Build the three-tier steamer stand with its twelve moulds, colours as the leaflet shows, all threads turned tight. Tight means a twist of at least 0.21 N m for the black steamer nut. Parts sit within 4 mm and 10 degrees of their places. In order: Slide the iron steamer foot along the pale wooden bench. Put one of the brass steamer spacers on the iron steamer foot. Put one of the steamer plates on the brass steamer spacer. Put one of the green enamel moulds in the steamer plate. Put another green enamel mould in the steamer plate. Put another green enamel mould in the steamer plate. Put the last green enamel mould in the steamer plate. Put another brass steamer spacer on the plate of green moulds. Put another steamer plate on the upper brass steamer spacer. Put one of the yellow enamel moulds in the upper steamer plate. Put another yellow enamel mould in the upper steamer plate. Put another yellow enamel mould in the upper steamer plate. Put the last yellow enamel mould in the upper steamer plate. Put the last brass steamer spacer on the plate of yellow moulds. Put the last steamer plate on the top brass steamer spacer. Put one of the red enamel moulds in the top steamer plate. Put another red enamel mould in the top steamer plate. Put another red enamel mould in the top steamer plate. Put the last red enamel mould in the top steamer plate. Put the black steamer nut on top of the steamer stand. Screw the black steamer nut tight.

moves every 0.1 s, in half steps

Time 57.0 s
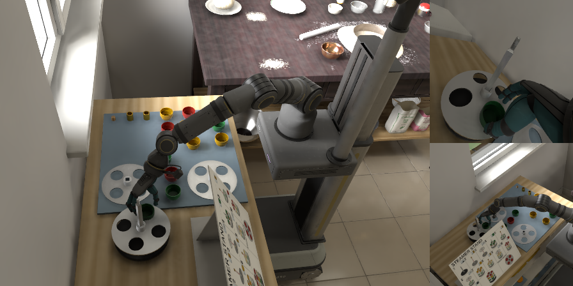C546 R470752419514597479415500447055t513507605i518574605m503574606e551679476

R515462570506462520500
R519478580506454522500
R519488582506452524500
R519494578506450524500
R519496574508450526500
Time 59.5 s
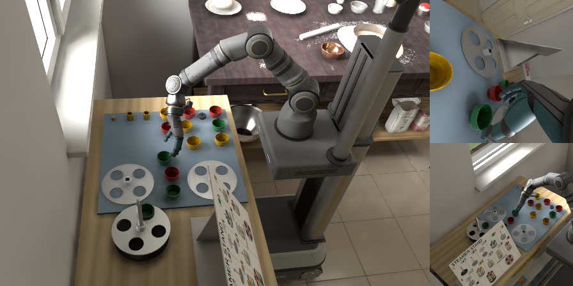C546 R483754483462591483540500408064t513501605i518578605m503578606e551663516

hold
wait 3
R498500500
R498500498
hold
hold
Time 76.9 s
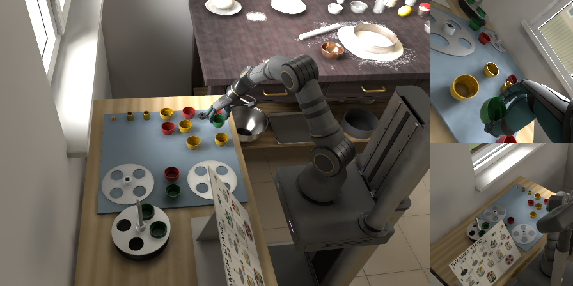C546 R527756526498600509404500473045t513510605i518567605m504567605e577660473

R447426384
R441440370
R437448362
R437454360
R437454360
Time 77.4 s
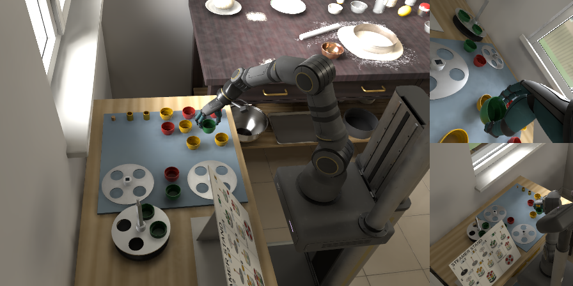C546 R517743504498600509404501473045t513509604i518567605m504566605e582650458

R437456358
R437454360
R437454360
R437454360
R437454360
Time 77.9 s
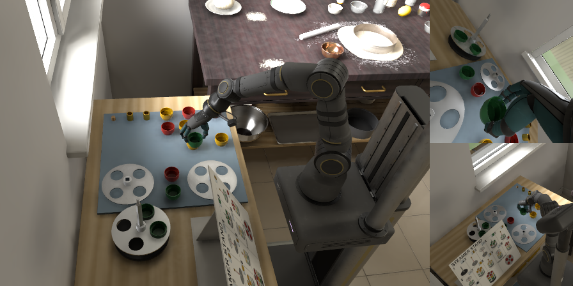C546 R504734475498600509404501473045t513509604i518567605m504566605e588646448

R437454358
R437454360
R437456360
R435456360
R435456358t502515498i499492499
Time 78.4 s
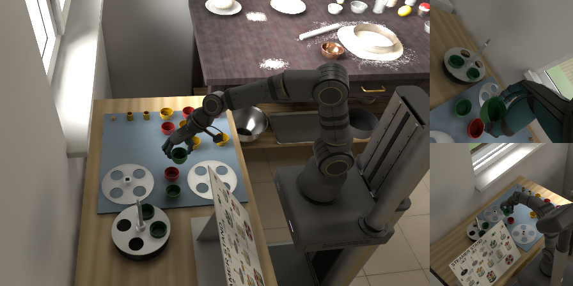C546 R493726451498600509404501472045t513509604i518567605m504566605e587646442

R437454358
R437454360
R437454360
R437454360
R437456360
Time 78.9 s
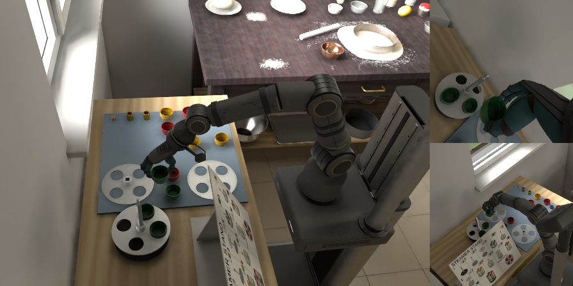C546 R479717422499600509404501472045t514510604i518567605m504566605e580650434

R437460360e444544432
R437478362
R441504366
R453552392
R467594422
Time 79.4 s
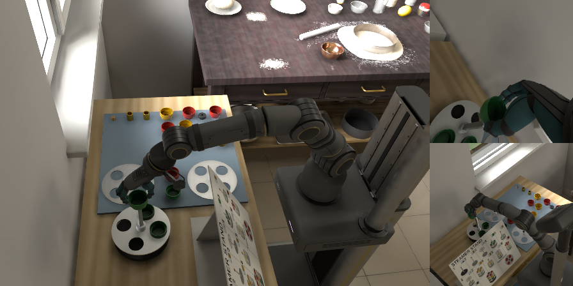C546 R468714396499600509404501473045t514510604i518567605m504566605e569660421

R482624456
R492636480
R498630494t499515498
R500616502
R500596504
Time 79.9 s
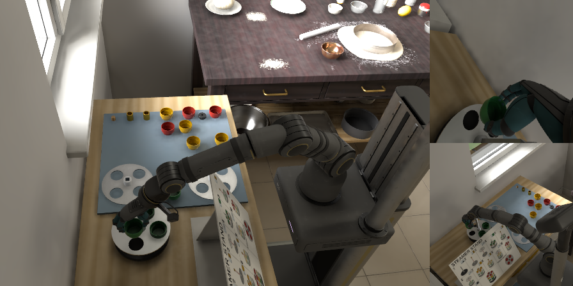C546 R465736390498600509404501472045t514510604i518567605m504566605e563667416

R500576504
R500550502
hold
hold
hold
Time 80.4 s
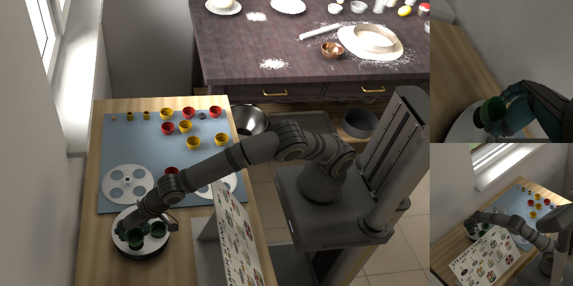C546 R465748391498600509404501472045t513510604i518567605m504567606e561671415

hold
hold
hold
hold
R502498502
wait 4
R498512506
R498524508
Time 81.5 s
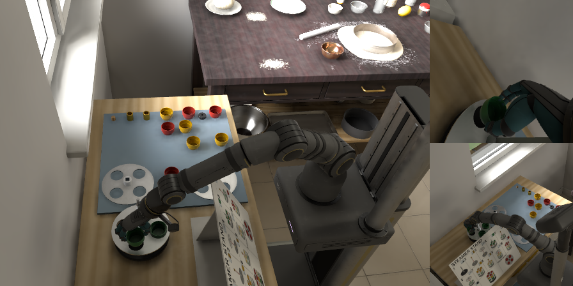C546 R466748391498600509404500472045t513510604i518567605m504567606e561670415

R498532508
R498534506498500500500
R500532504
R500532502
R502530502t501515498
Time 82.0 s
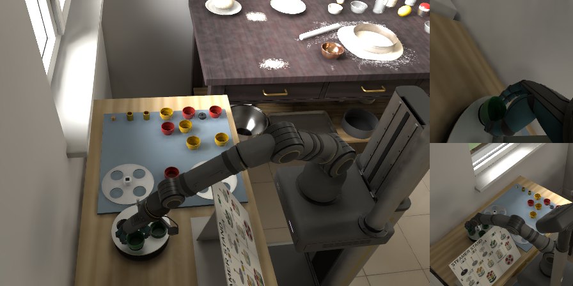C546 R465754392498600508404500472045t513510604i518567605m504567606e559673416

R502524500
R502514502
hold
hold
hold
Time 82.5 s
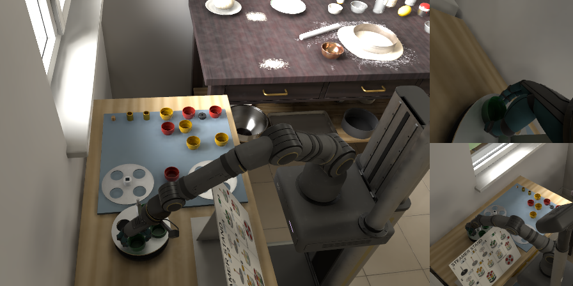C546 R466758392498600508404500472045t513510604i518567605m504566606e558674415

R500500500
hold
Rt501511499i500494500m500495499
R500500502t500504500i500498500m500498500
R500500502t500499500i500501500m500501500
R500498502t500499500i500501500m500501500
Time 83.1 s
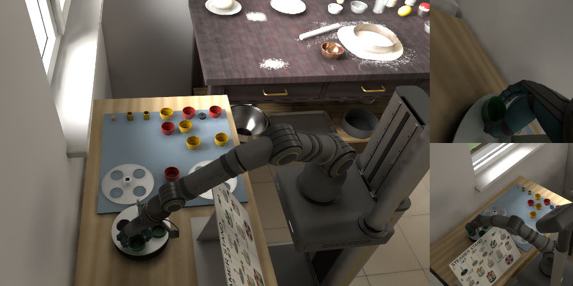C546 R466758392498600508404500472048t513508604i518569605m503568606e558674415

R500490502t500498500i500502500m500502500
R500470502t500498500i500502500m500503500
R502446504t500495500i500505500m500507500
R506412512496498498500t499493500i500508500m500509500
R510384522490498496500
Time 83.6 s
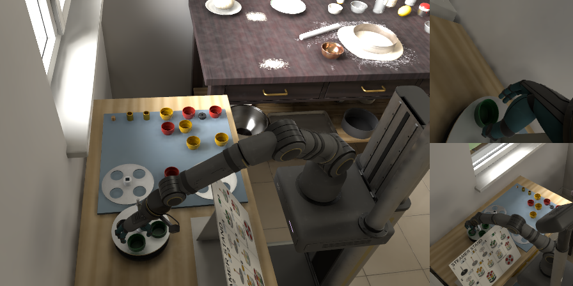C546 R466752392498600508404500472058t513504605i518574606m503574606e560671416

R514364532484496494500t499497500
R518354540478496492500
R520348544472494490500
R522348550470494488500
R526352558466494486500
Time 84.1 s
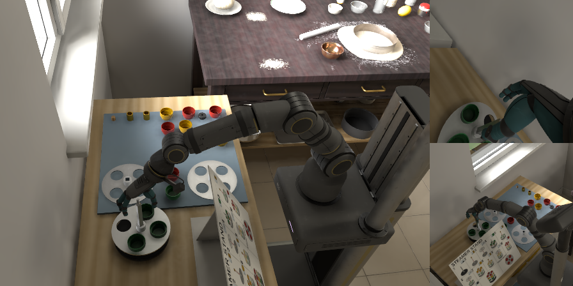C546 R470722399503600492405501469065t512500605i518578605m503578606e566659429

R532368568464492486500
R541420588464492486500
R547484602462492486500
R549550604462492484500e510492560
R547596594464494484500
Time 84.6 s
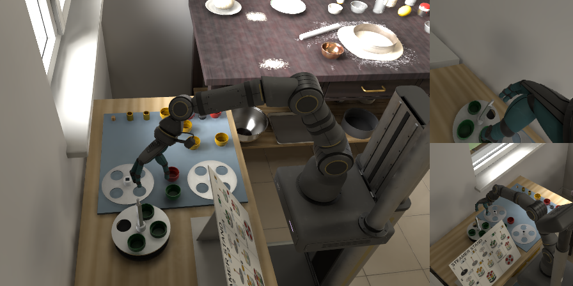C546 R478714415513594469407501464065t512500605i518578605m503578606e572653441

R545624576466494486500
R542638558468494488500
R540642542470494490500
R538638530474496490500
R534622520480496492500
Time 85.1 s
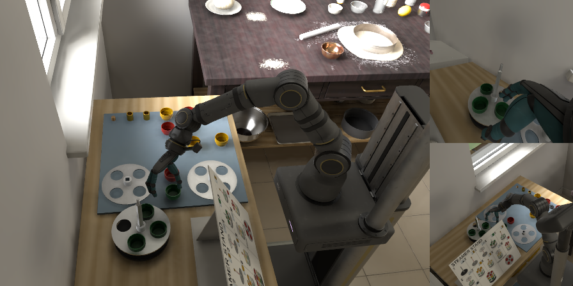C546 R486739424521585452408501461065t512500605i518578605m503578606e566659451

R528600514486498494500
R518566508
R510536504496500498500
hold
hold
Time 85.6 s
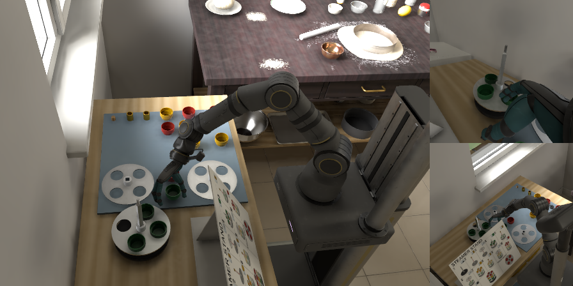C546 R489750425523582448408500460065t512500605i518578605m503578606e562664456

hold
hold
B500496500
B500484500
B500467500
B499453500
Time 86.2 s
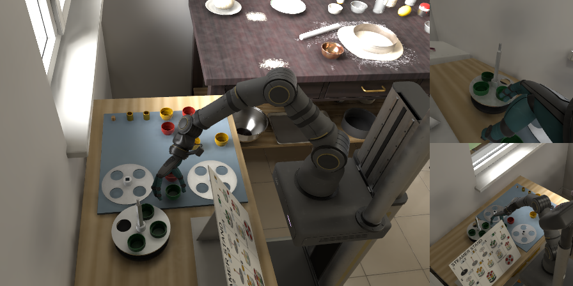C546 R489750430523582448408501460065t512500605i518578605m503578606e561664462

B499449500
B499455500
B500468500
hold
hold
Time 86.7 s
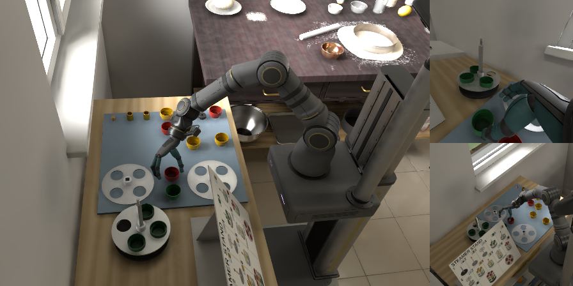C546 R486750450523582447408500460065t512500605i518578605m503578606e559664480

hold
hold
R500500504
hold
hold
R504518492
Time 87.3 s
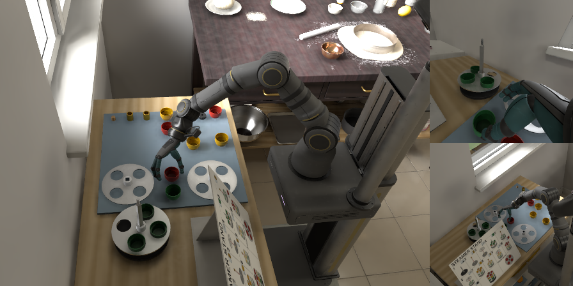C546 R486750449523582448408501460065t512500605i518578605m503578606e559664480

R508538486
R512556478
R512564476
R512560476
R510552480
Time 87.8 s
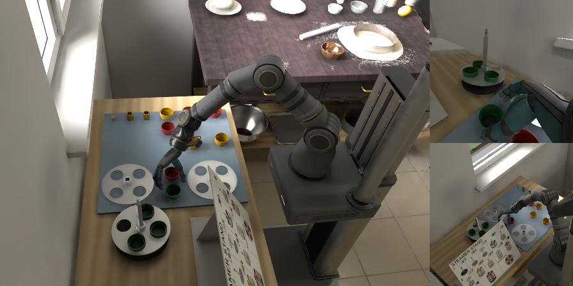C546 R488759446523582448408501460065t512500605i518578605m503578606e556667481

R508536486
hold
R502508496
hold
hold
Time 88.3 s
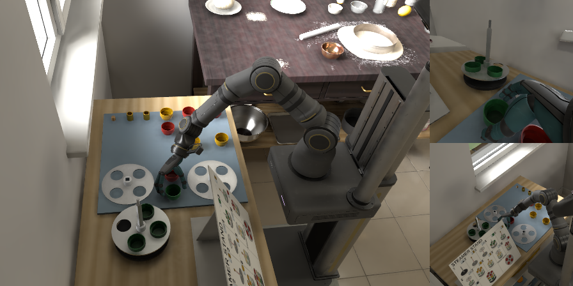C546 R489763444523582448408501460065t512500605i518578605m503578606e554669482

hold
R500500500t500503500i500498500m500498500
R500502500t500508500i500492500m500492500
Rt500512500i500488500m500489500
R500504502t500511500i500489500m500488500
Rt500503500i500499500m500499499
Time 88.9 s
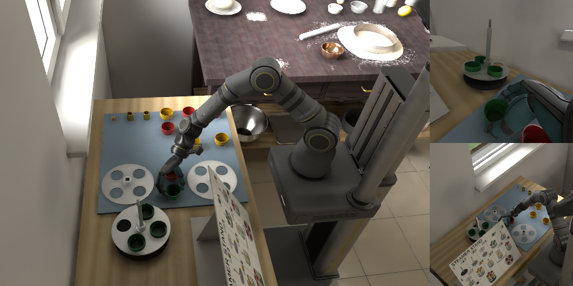C546 R489764444523582448408501460047t513508605i518568606m503568606e554670482

R500504502t501507500i500498500m500500499
R500502500t501513499i499494500m500498499
R500496500i499493499m500496499
R500472500t500514498i499490499m500494499
R498442500
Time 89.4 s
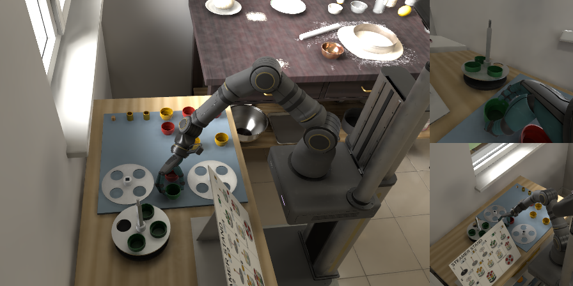C546 R489763444523582448408501460046t513510605i518568605m503569605e554669482

R498406498
R490386492
R462398468
R428426442
R399460421
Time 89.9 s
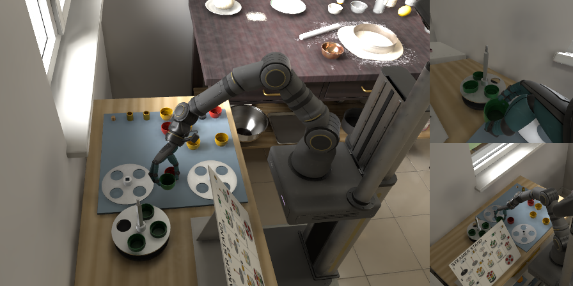C546 R485746440523582448408501460046t513510604i518568605m503569605e559662477

R383482409
R383494407500500500500
R387500409
R399506419
R412512429
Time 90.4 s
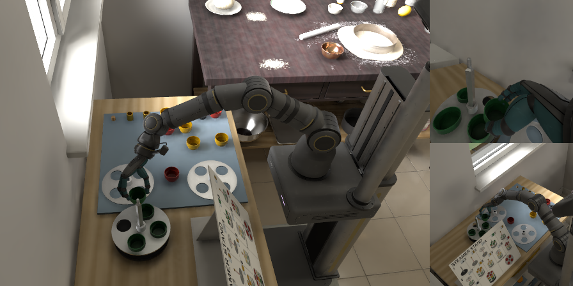C546 R463744424524582448409502459046t513510604i518568605m503569605e547677467

R434522446
R454530462
R474526478
Rt499514499i500491499
hold
